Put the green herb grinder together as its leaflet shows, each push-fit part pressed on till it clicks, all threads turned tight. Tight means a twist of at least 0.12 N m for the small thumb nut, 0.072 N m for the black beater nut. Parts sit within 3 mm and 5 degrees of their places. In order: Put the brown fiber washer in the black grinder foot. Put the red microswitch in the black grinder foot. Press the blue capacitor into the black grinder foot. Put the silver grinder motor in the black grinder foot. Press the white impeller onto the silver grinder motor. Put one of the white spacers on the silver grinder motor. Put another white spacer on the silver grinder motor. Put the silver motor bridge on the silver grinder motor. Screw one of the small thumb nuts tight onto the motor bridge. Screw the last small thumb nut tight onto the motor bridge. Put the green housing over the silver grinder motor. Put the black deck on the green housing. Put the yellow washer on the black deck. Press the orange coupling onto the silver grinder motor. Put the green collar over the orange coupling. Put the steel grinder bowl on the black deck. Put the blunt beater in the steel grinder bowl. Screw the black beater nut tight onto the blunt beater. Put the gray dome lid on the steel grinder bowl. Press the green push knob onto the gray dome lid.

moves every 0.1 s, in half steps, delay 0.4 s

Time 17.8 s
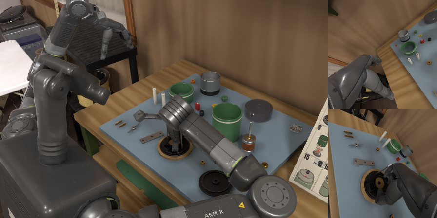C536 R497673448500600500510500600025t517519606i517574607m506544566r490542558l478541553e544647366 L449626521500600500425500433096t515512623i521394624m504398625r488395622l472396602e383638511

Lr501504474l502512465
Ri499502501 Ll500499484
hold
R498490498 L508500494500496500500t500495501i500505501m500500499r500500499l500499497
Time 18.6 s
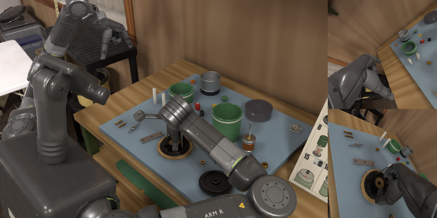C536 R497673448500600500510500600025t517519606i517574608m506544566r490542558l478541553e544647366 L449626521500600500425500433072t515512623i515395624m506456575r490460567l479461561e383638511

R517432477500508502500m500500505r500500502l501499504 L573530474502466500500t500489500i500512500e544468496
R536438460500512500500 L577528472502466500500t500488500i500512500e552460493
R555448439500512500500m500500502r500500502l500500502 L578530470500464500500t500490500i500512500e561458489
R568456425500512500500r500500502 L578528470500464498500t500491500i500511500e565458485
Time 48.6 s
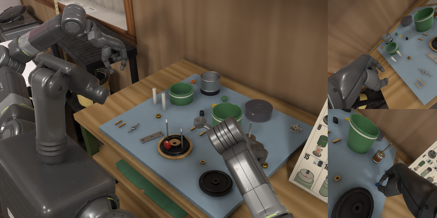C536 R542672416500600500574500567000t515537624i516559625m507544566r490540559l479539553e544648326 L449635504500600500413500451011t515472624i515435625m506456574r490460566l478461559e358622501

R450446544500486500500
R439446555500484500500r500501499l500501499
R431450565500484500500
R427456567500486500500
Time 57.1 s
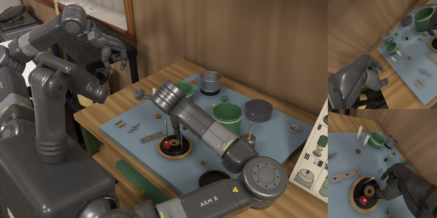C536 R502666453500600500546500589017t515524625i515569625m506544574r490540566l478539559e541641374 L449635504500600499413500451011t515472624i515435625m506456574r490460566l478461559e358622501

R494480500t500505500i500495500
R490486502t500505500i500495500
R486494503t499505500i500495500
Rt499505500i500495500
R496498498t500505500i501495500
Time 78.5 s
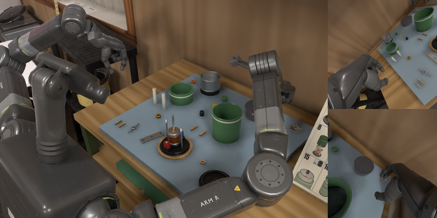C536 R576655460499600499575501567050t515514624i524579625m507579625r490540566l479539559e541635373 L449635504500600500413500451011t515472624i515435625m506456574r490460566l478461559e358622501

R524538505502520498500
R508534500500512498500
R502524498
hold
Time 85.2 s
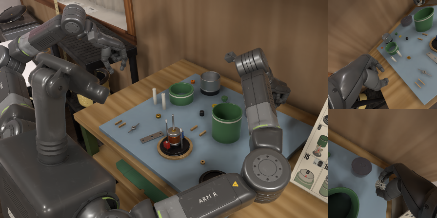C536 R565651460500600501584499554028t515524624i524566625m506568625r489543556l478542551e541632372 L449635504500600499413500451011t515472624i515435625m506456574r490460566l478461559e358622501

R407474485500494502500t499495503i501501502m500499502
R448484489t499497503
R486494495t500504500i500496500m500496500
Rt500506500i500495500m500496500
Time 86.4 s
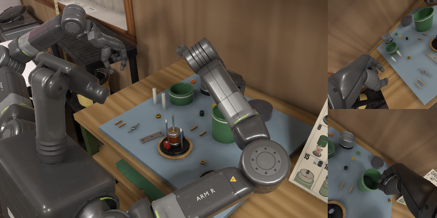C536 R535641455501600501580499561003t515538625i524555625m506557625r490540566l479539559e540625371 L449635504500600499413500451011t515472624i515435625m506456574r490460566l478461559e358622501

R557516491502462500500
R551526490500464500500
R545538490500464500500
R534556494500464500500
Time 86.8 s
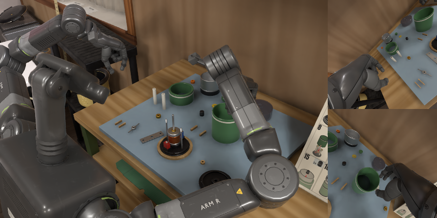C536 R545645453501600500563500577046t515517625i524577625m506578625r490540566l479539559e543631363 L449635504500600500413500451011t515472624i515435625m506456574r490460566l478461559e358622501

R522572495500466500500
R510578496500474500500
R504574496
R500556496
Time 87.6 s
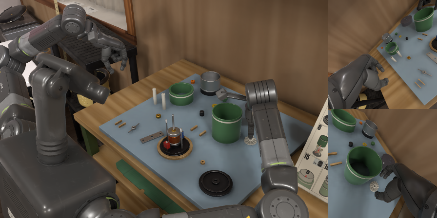C536 R556668452500600500531500595049t515515625i524579625m506579625r490540566l479539559e546646355 L449635504500600499413500451011t515472624i515435625m506456574r490460566l478461559e358622501

R498498498
hold
hold
hold
hold
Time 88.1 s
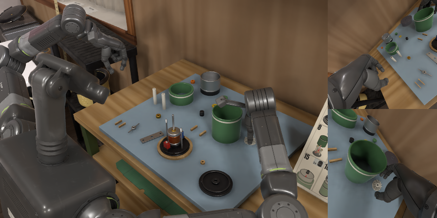C536 R556671452500600500531500595049t515515625i524579625m506579625r490540566l479539559e546647354 L449635504500600499413500451011t515472624i515435625m506456574r490460566l478461559e358622501

R500502498
R500506500
R500510498
R498510498
R498510498
R500508498
R500508498
hold
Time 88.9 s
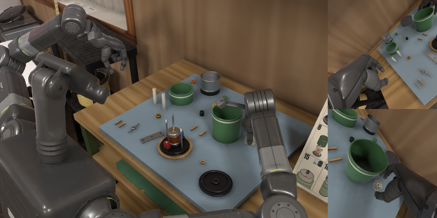C536 R556673452500600500531500595049t515515625i524579625m506579625r490540566l479539559e546648354 L449635504500600499413500451011t515472624i515435625m506456574r490460566l478461559e358622501

R498504498
R500504498
R500504498
R500502498
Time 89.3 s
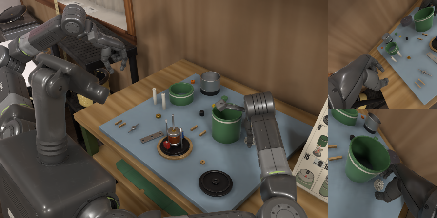C536 R556675452500600500531500595049t515515625i524579625m506579625r490540566l479539559e546649353 L449635504500600499413500451011t515472624i515435625m506456574r490460566l478461559e358622501

R498504498
R500498498
hold
hold
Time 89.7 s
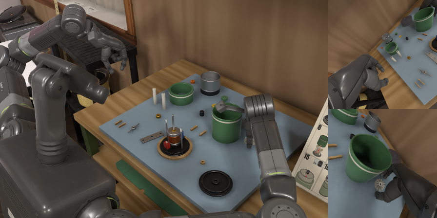C536 R556676452500600500531500595050t515514625i524579625m506579625r490540566l479539559e546650353 L449635504500600500413500451011t515472624i515435625m506456574r490460566l478461559e358622501

hold
hold
hold
Rt500503499i500499500
Rt500507500i500495500m500495500
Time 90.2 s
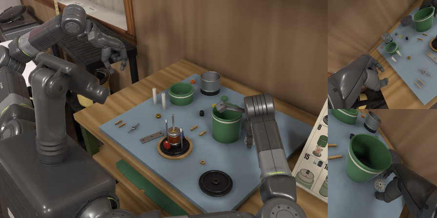C536 R556676452500600500531500595050t515514625i524579625m506579625r490540566l479539559e546650353 L449635504500600499413500451011t515472624i515435625m506456574r490460566l478461559e358622501

R498498498
Ri500495500m500495500
Rt500504500i500495500m500496500
Rt500505500i500495500m500496500
Rt500505500i500495500m500496500
Rt500506499i500495500m500496500
Rt500501499i500495500m500501500
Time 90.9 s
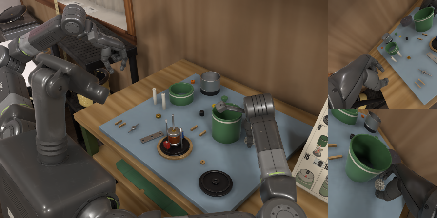C536 R556676452500600500531500595039t515520625i524574625m506574625r490540566l479539559e546650353 L449635504500600500413500451011t515472624i515435625m506456574r490460566l478461559e358622501

Ri500495500
Rt500506499i499499499m500497499
Rt501513498i499497499m500494499r500501498l500501498
Rt502517497i499494498m500492498r500500497l501500497
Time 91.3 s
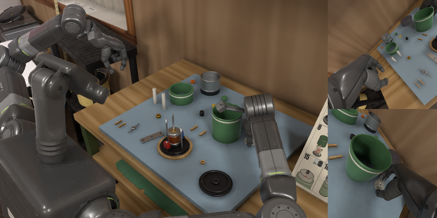C536 R556676452500600500531500595032t515522625i524567626m506570625r490540566l479539559e546649353 L449635504500600499413500451011t515472624i515435625m506456574r490460566l478461559e358622501

Ri499493498l501500497
Rr500500497l501500497
Rr500500497
Rl500500498
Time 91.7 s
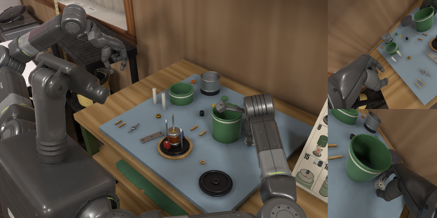C536 R556676452500600500531500595030t515523624i524567625m506570625r490541565l479539558e546650353 L449635504500600499413500451011t515472624i515435625m506456574r490460566l478461559e358622501

Rr499500497l500500498
hold
R500494498r500501497l500501498
R500488498
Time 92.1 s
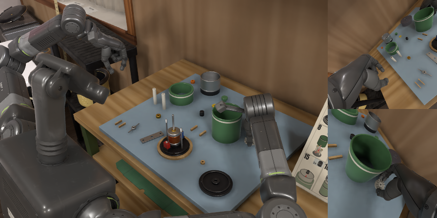C536 R556676452500600500531500595029t515524624i524566625m506570625r491540561l479539555e546650353 L449635504500600499413500451011t515472624i515435625m506456574r490460566l478461559e358622501

R500482498
R498480498r499501499l500501499
R498474496t501512497i499495499m500494498
R500464496t501510498m500495498r500501499l500501499
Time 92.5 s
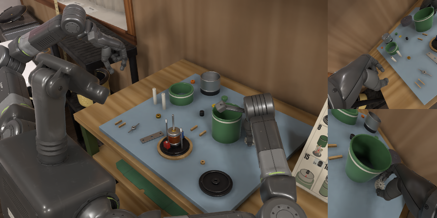C536 R556675452500600500531500595029t515524624i524566625m506570625r490540558l479540552e546649353 L449635504500600499413500451011t515472624i515435625m506456574r490460566l478461559e358622501

R500438498r500501499
R496416498i500498499m500494498
R490406498500504500500r500501499
R476410497500506500500
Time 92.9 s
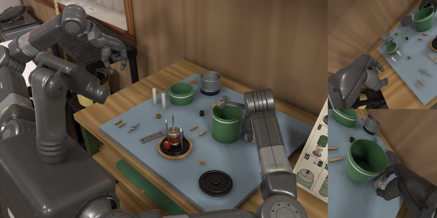C536 R556671452500600500531500595028t515525624i523566625m506569625r490541557l478541551e546648354 L449635504500600499413500451011t515472624i515435625m506456574r490460566l478461559e358622501

R450418496500508500500
R424422494500510500500t500508498i500498500m499493498
R404432493500510500500
R396442493500510500500t500510498i500497500
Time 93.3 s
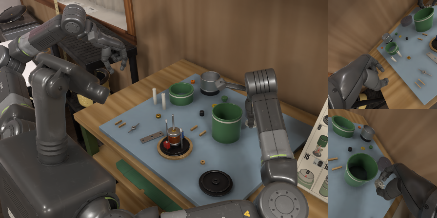C536 R554655452500600500533500595025t515527624i523564624m507570625r490542556l478541551e546641357 L449635504500600500413500451011t515472624i515435625m506456574r490460566l478461559e358622501

R392454493500508500500t500511497m500492497
R390460493500508500500
R388470493500508502500t500512498i500495499m500490497
R386476490500510502500
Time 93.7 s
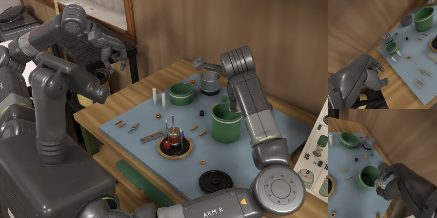C536 R539641451500600500539500592025t515527624i523564625m506570625r490543556l478541551e544631360 L449635504500600499413500451011t515472624i515435625m506456574r490460566l478461559e358622501

R390488491500510500500
R396500491500510500500e474456535
R418518494500510502500e477460521
R442528495500510502500e483472513
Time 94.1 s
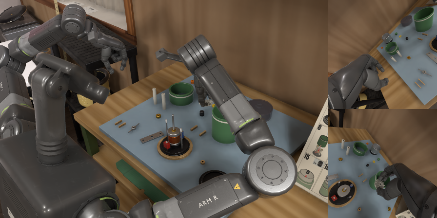C536 R514633450500600500545500589024t514527624i524563625m506569626r490543556l478541551e540622368 L449635504500600499413500451011t515472624i515435625m506456574r490460566l478461559e358622501

R470534495e496498510
R490530496500504500500t502512496e504514508
R500516498e504512504
Re500504504
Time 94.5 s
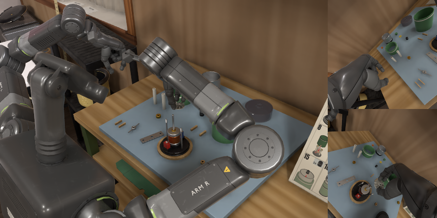C536 R496636449500600500551500586024t514527625i524563625m506569626r490543556l478541551e535614373 L449635504500600499413500451011t515472624i515435625m506456574r490460566l478461559e358622501

hold
hold
hold
hold
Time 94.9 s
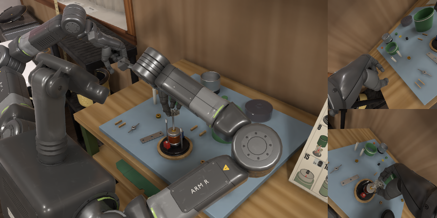C536 R495640449500600500553500585024t515527624i524563625m506569626r490543556l478541551e536616374 L449635504500600499413500451011t515472624i515435625m506456574r490460566l478461559e358622501

hold
R500498496m499490496
R500502494
R500504494
R500506494
R500504496
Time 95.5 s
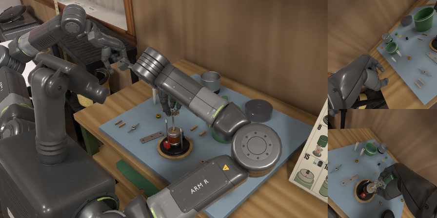C536 R495640449500600500553500585024t515527624i524563625m506569626r490543556l478541551e536616374 L449635504500600499413500451011t515472624i515435625m506456574r490460566l478461559e358622501

R500504498
R500504498
R500504496
R500504496
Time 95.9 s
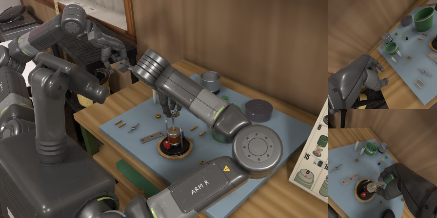C536 R495642448500600500553500585024t515527624i524563625m505569625r490543556l478541551e536616374 L449635504500600499413500451011t515472624i515435625m506456574r490460566l478461559e358622501

R500504496
R500504498
Rt500511498m500489496
hold
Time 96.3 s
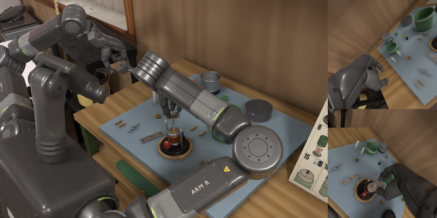C536 R495643448500600500553500585024t515527624i524563625m505569625r490543556l478541551e536617374 L449635504500600499413500451011t515472624i515435625m506456574r490460566l478461559e358622501

hold
hold
R500516496
R500536496
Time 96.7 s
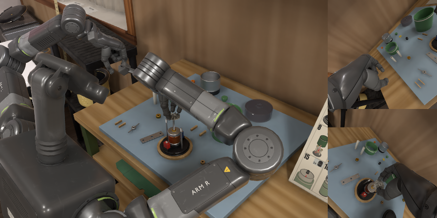C536 R495643448500600500553500585024t515526624i524563625m506568625r490543556l478541551e536618374 L449635504500600499413500451011t515472624i515435625m506456574r490460566l478461559e358622501

R500550496
R500548496
R500538498
R498524498
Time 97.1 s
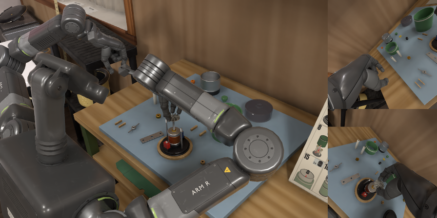C536 R495646448500600500553500585024t515526624i524562625m506568625r490543556l478541551e537618374 L449635504500600499413500451011t515472624i515435625m506456574r490460566l478461559e358622501

R500510496
R500502496
Rt500513497i499498499
Rt501514496i499496499m500493498
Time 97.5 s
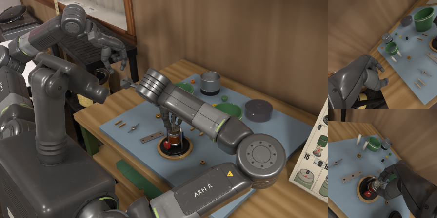C536 R495655449500600500553500585024t515526624i524562625m506568625r490543556l478541551e538624374 L449635504500600499413500451011t515472624i515435625m506456574r490460566l478461559e358622501

R500502496
Rt501513497i499497499m501494498r500500501l500500501
R500500496t500506499i499500500m501496499r500499504
R500498496t500499500i500505500m501499499r500498508l501498505
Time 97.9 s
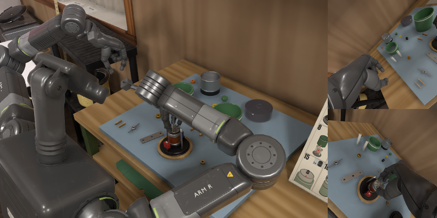C536 R495655449500600501553499585024t515526624i524563625m505568625r490543556l478541551e539624373 L449635504500600499413500451011t515472624i515435625m506456574r490460566l478461559e358622501

Rt500497500i500506500m500501500r500499506l501498507
R500496498t500497500
R500490498r500500502l500500504
R498486496t500499500r500500502
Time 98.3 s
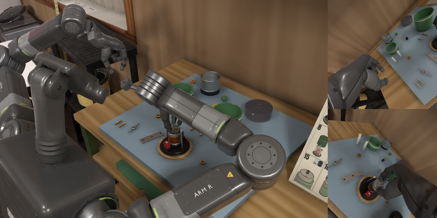C536 R495655448500600501553499585025t515526624i523564625m507569625r490541560l478541553e539624373 L449635504500600499413500451011t515472624i515435625m506456574r490460566l478461559e358622501

R498484496
R498488496t500501500r500499501
Rt500501500r500499501
hold
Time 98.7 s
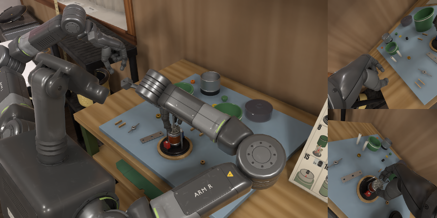C536 R495654448500600500553500585031t515524624i523569625m506570626r490541565l479539559e538623373 L449635504500600499413500451011t515472624i515435625m506456574r490460566l478461559e358622501

hold
Rt500505500i500495500m500494500
Rt500511500i500489500m500488500
Rt500509500i500491500m500491500
Rt501513496i499494498m500494497r500500499l500500499
Rt500501500i500498500m500497500r499500500l500499500
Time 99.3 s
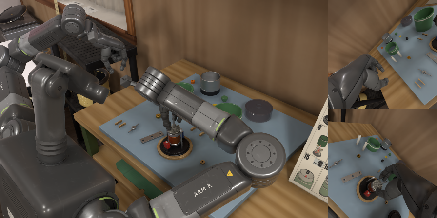C536 R495653448500600500553500585030t515525624i523569625m506570626r490540566l479539560e538622373 L449635504500600499413500451011t515472624i515435625m506456574r490460566l478461559e358622501

Rt500502500i500499500m500498500
Rt502519492i499490496m499489495r500500498l500500498
Rt500499501i500499500m500499500r500500501l501500500
Rt500504499i500499500m500498500r500501500l501500500
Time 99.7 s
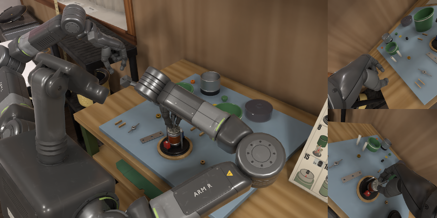C536 R495653448500600500553500585008t515536624i523559625m506559625r490540566l479539559e538622373 L449635504500600499413500451011t515472624i515435625m506456574r490460566l478461559e358622501

Rt501512494i499494498m500494497r500501498l500501498
R500498498t499494502i501502502m500504502r500500501l500500501
Ri501504502m500507503l500500501
Ri501505502m500509504r500500502
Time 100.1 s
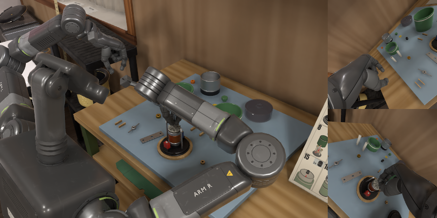C536 R495653448500600500553500585000t516543622i523555624m506553623r490540565l479539559e538622373 L449635504500600499413500451011t515472624i515435625m506456574r490460566l478461559e358622501

Ri500503501m501506502
hold
R500502498m501500500
R500506498i500499499m500497499
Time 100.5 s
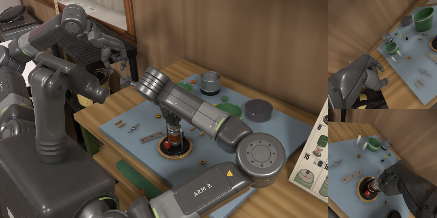C536 R495653448500600500553500585003t515538624i524556625m506557625r490540566l479539559e538622374 L449635504500600499413500451011t515472624i515435625m506456574r490460566l478461559e358622501

R500508496
R500508496
R500506496
R500506498
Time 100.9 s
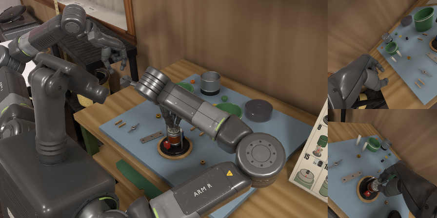C536 R495653448500600500553500585008t515536624i524559626m507561626r490540566l479539559e538622374 L449635504500600499413500451011t515472624i515435625m506456574r490460566l478461559e358622501

R500508498
R500510496t500501500
R500514496i500500501m499500500
R500516496
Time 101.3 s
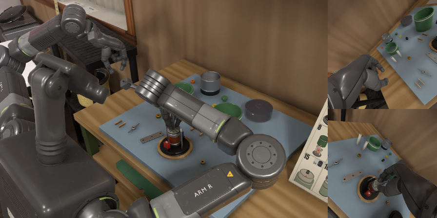C536 R495654448500600501553499585007t515536624i524557625m507558625r490540566l479539559e538623373 L449635504500600499413500451011t515472624i515435625m506456574r490460566l478461559e358622501

R500520496t501501500
R500522496
R500524496
R500528496i500502500m501500500
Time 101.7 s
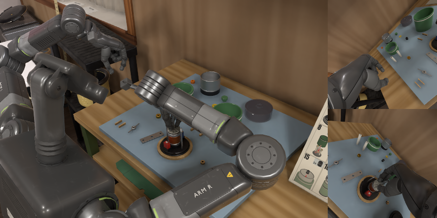C536 R495655448500600501553499585006t514536625i524557625m506557625r490540566l479539559e539624373 L449635504500600499413500451011t515472624i515435625m506456574r490460566l478461559e358622501

R500530496
R502534496
R502536498t502501500
R502540498t503501500m500500501
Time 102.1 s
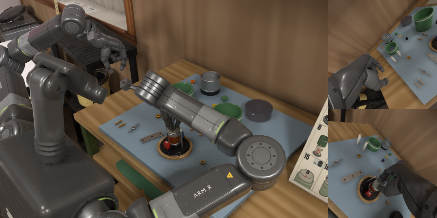C536 R495655448500600502553498585006t514536625i523556625m506557625r490540566l479539559e539624373 L449635504500600500413500451011t515472624i515435625m506456574r490460566l478461559e358622501

R502542498i501501501
R504500500500500500500 L504500502
R504500500498500502500t504501500i501502501
R502502500 L504498500
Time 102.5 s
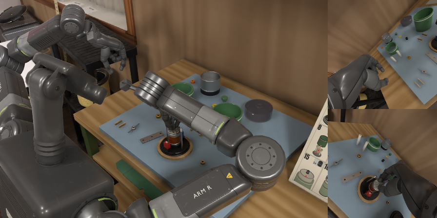C536 R495655448500600502553498585006t514536624i523557625m507557625r490540566l479539559e539624373 L449635504500600500413500451011t515472624i515435625m506456574r490460566l478461559e358622501

Ri500500499
Rt502501500i500500499
Ri500499500m500501500
R498502496498498500500t501499500i500501500m499503500
